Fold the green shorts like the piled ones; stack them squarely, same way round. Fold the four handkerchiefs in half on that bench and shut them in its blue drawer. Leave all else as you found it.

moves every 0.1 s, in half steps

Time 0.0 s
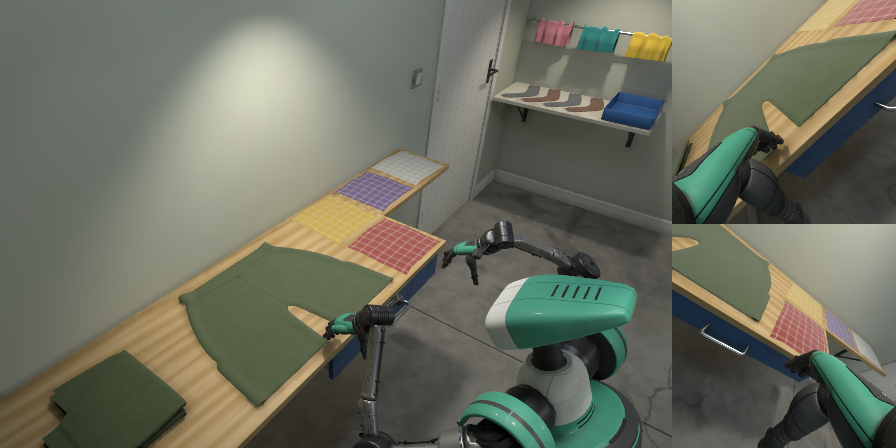C534 R604747552500600500431500572096t515488623i521606624m504606625r487607622l472604602e695740546 L515758487500600500569500428096t515512623i521394624m504394625r487393622l472396602e528774413

hold
R502496499 L502496499
R502488499e500492497 L502488499e503490498
R500478497e499484496 L502478499e508480497
R502470496501500502500e503472493 L502468499501500502500e510468493
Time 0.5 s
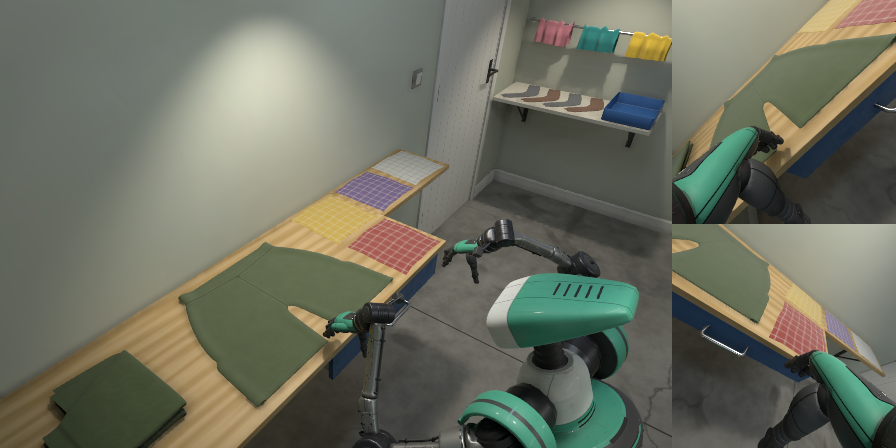C534 R604746552500600500431500572096t515488623i521606624m504606625r487607622l472604602e694739546 L515756487500600500569500428096t515512623i521394624m504394625r487393622l472396602e528771413

R503466498e506464491 L503464498e512462489
R502458499e506456488 L500458497e514452488
R500450500e504450488 L500452497e516446488
R502446499e502448489 L502446499e516442491
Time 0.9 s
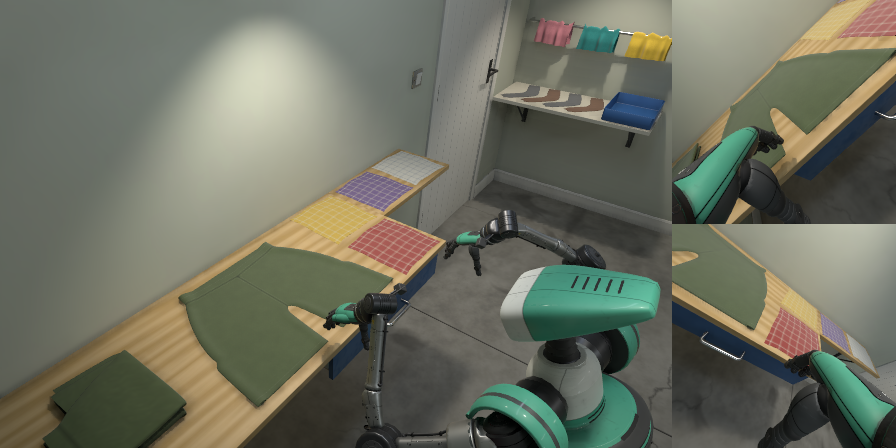C534 R605736551500600501431499572096t515488623i521606624m504606625r487607622l472604602e695730544 L516747486499600501569501428096t515512623i521394624m504394625r487393622l472396602e531762411

R502444499e502446489 L500442500501500502500e514440492
R502450499e505448489 L500450500e515446490
R500458500501500502500e506450488 L500460500e515450490
R499460498e506454488 L500460500e515452490
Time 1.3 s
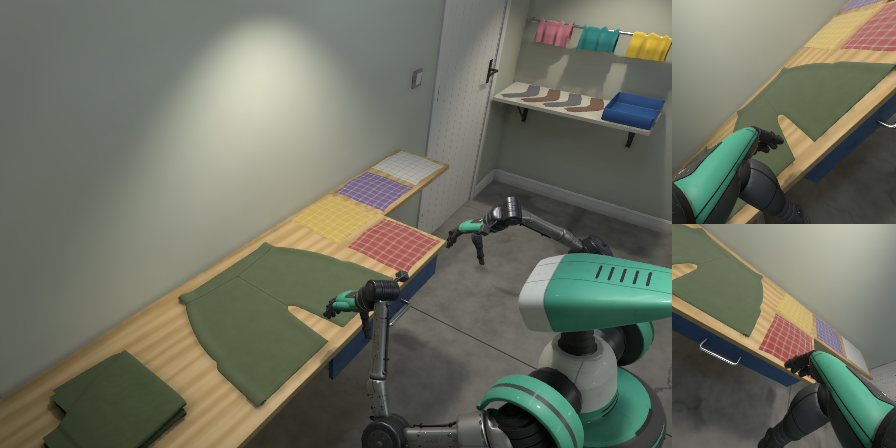C534 R605725551499600501431499572096t515488623i521606624m504606625r487607622l472604602e696719542 L516736486499600501569502428096t515512623i521394624m504394625r487393622l472396602e534750410

R500456500e505452489 L502458499e513450491
R500458500e505452489 L502458499e513450491
R500458500e503452490 L500458500e513450491
R500456500e502452489 L500456500e513448494
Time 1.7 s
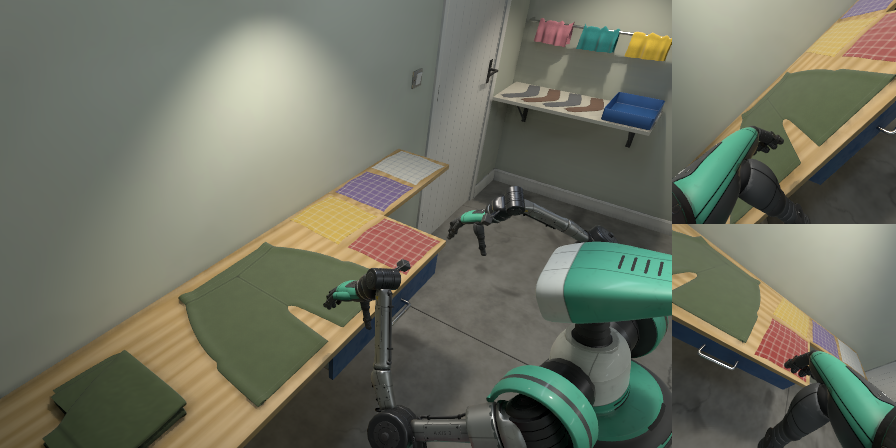C534 R605716551499600501431499572096t515488623i521606624m504606625r487607622l472604602e697709539 L516727486499600501569502428096t515512623i521394624m504394625r487393622l472396602e537739408

R500456500e503452490 L500456500e513450494
R500460500e503454490 L500458500e513452494
R500456500e503452490 L499458498e513452494
R500458500e503452490 L500458500e513450494
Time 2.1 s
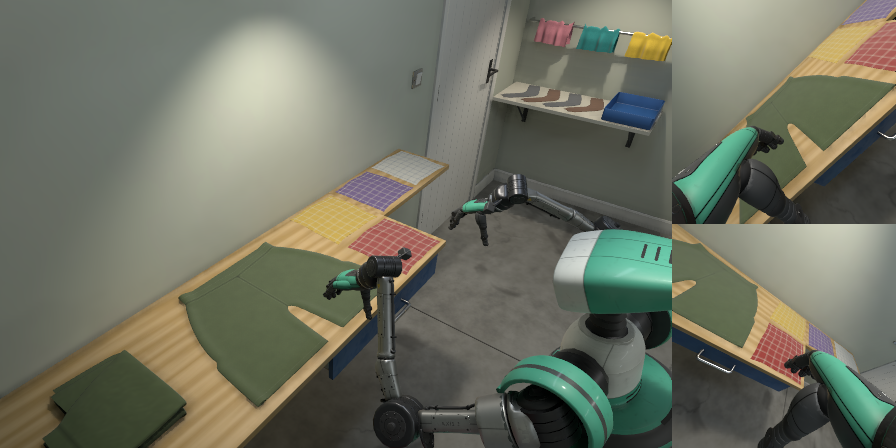C534 R605707551499600501431499572096t515488623i521606624m504606625r487607622l472604602e697700537 L516718486499600501569502428096t515512623i521394624m504394625r487393622l472396602e539729407

R500456500e501450492 L500456500e511448495
R500458500e501452492 L500458500e511450495
R500456500e501452492 L500456500e509450496
R500458500e501454492 L500458500e509452496
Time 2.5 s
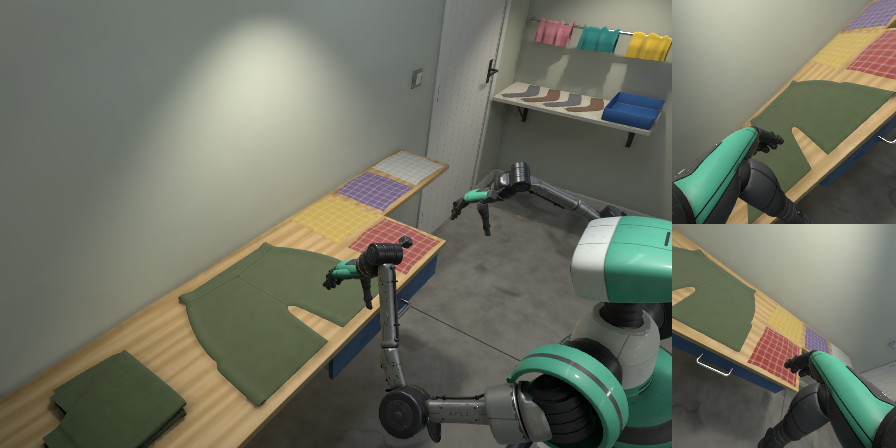C534 R604699551499600501431499572096t515488623i521606624m504606625r487607622l472604602e698690535 L516709487499600501569502428096t515512623i521394624m504394625r487393622l472396602e541718406

R500458500500500500500e500456493 L500460500e509454496
R500458500e500456493 L500460500e510454497
R500456500e500452493 L500456500499500498500e509452499
R500460500e501454494 L499458498e508452497
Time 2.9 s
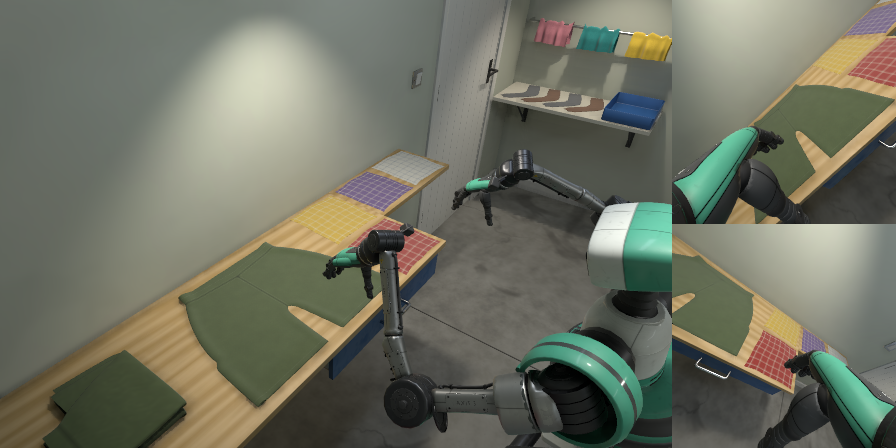C534 R604690552499600501431499572096t515488623i521606624m504606625r487607622l472604602e698680534 L516701487499600501569501428096t515512623i521394624m504394625r487393622l472396602e543708405

R500460500e501456494 L500460500e508456497
R500462500e501458494 L500462500e509458496
R500458500e501456494 L500460500e508456497
R500460500499500498500e499456496 L500460500e508456497
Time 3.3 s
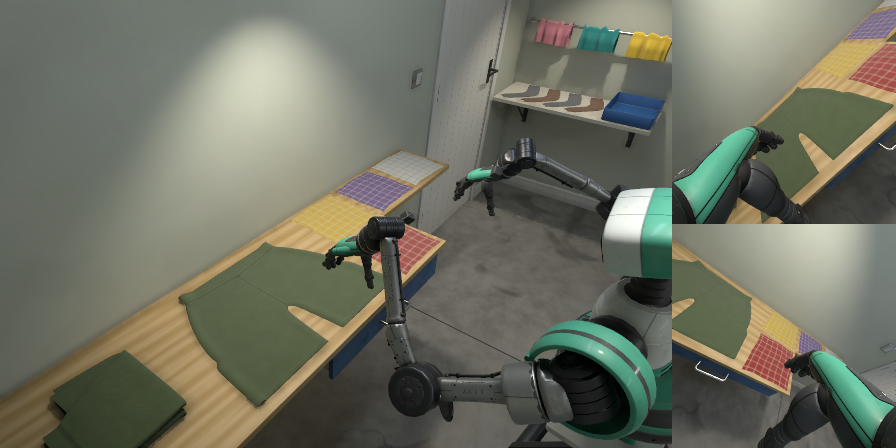C534 R604681552499600501431499572096t515488623i521606624m504606625r487607622l472604602e698671533 L515692487499600501569501428096t515512623i521394624m504394625r487393622l472396602e545699405

R500460500e499456496 L500460500e509458499
R500460500e501454494 L500458500e507456500
R500458500e502456496 L500458500e506456498
R500458500e502458496 L500460500e506458498
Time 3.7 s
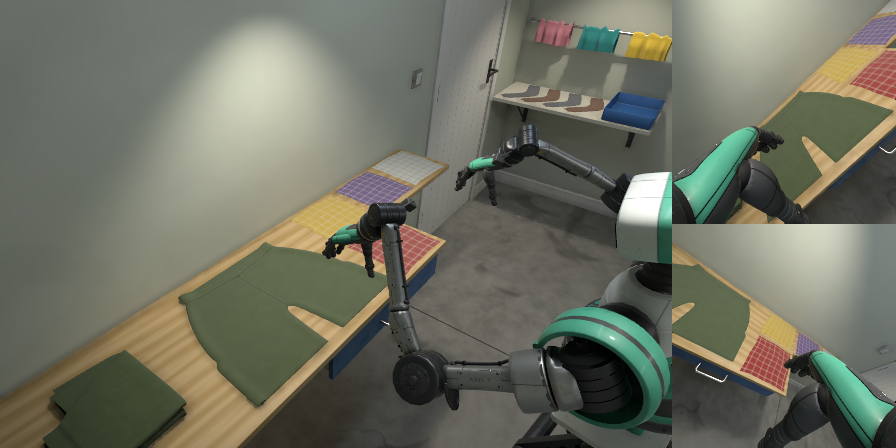C534 R604674552500600500431500572096t515488623i521606624m504606625r487607622l472604602e698662532 L515685487500600501569501427096t515512623i521394624m504394625r487393622l472396602e546690405

R500460500e502458496 L500462500e507458500
R500466500e502458496 L500466500e508460497
R500474500e505462497 L500472500e508464497
R500482500e503474498 L500480500e506476498
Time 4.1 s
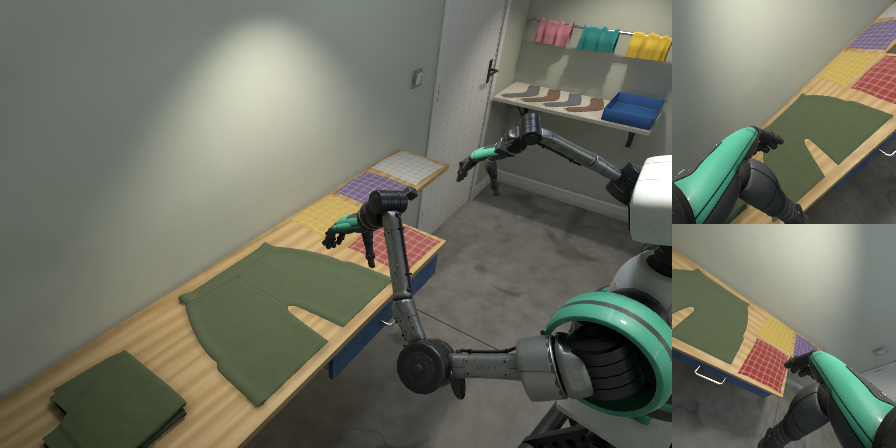C534 R604667552500600500431500572096t515488623i521606624m504606625r487607622l472604602e699653531 L515677487499600501569501428096t515512623i521394624m504394625r487393622l472396602e548682404

R500488500e502488499 L500488500
Re500498500 L500498500
hold
hold
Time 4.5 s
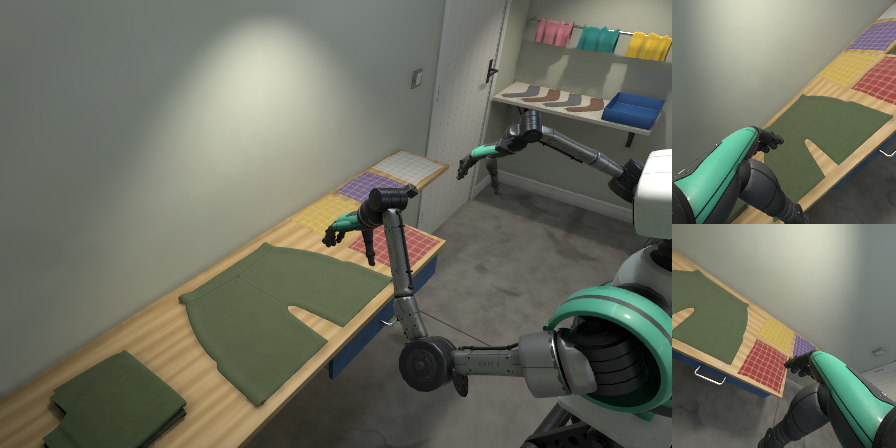C534 R604665552500600500431500572096t515488623i521606624m504606625r487607622l472604602e699652531 L515676487499600501569501428096t515512623i521394624m504394625r487393622l472396602e548681404

hold
hold
E499504
E496523
E491551
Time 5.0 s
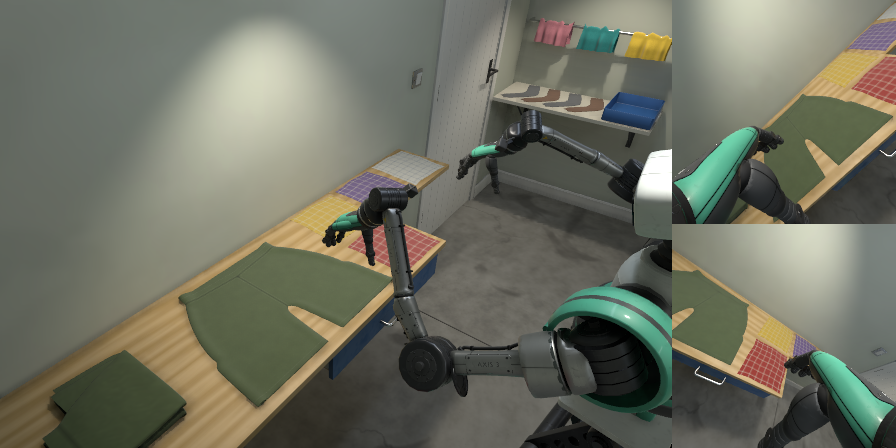C534 R604665552500600500431500572096t515488623i521606624m504606625r487607622l472604602e699652531 L515676487499600501569501428096t515512623i521394624m504394625r487393622l472396602e548681404

E486575
E485581
E488562
hold
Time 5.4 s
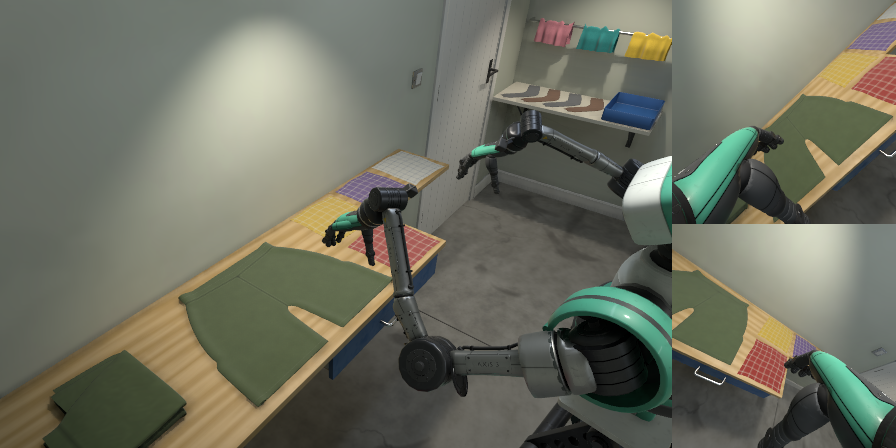C534 R604665552500600500431500572096t515488623i521606624m504606625r487607622l472604602e699652531 L515676487499600501569501428096t515512623i521394624m504394625r487393622l472396602e548680404

hold
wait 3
L500498500
hold
E500512
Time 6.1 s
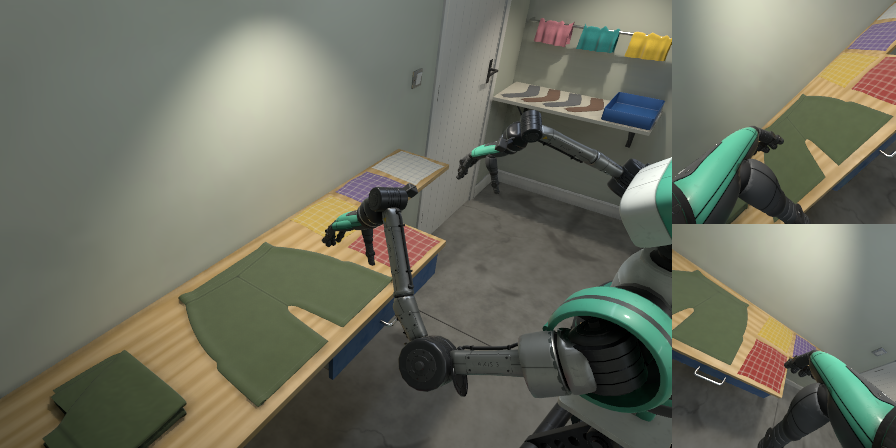C534 R604665552500600500431500572096t515488623i521606624m504606625r487607622l472604602e699652531 L515676487499600501569501428096t515512623i521394624m504394625r487393622l472396602e548680404

E500538
E500571
E500595
E500601
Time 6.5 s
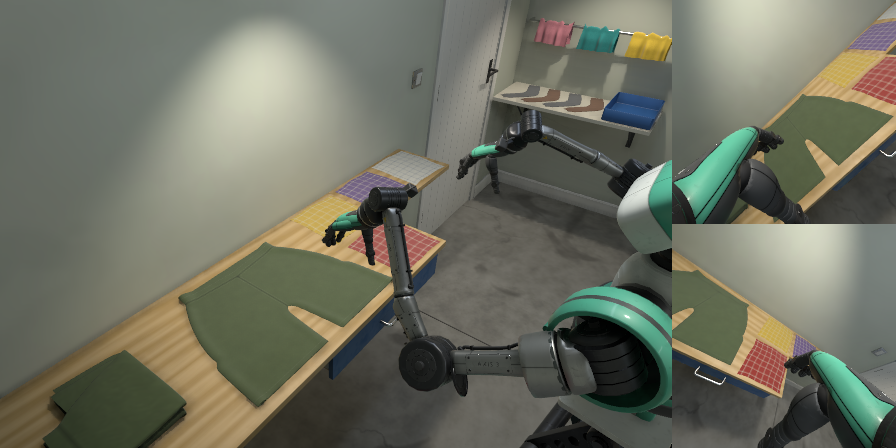C534 R604665552500600500431500572096t515488623i521606624m504606625r487607622l472604602e699652531 L515676487499600501569501428096t515512623i521394624m504394625r487393622l472396602e548680404

E500584
E500553
hold
hold
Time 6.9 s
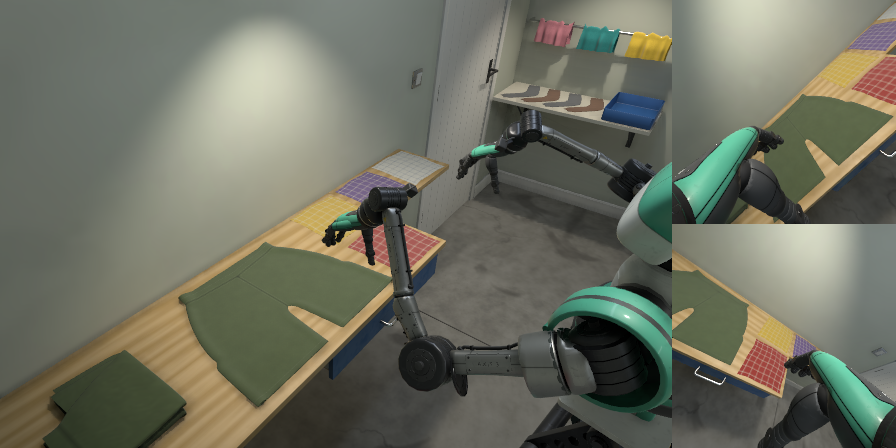C534 R604665552500600500431500572096t515488623i521606624m504606625r487607622l472604602e699652531 L515676487499600501569501428096t515512623i521394624m504394625r487393622l472396602e548680404

hold
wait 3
E497499
E481494
E454486
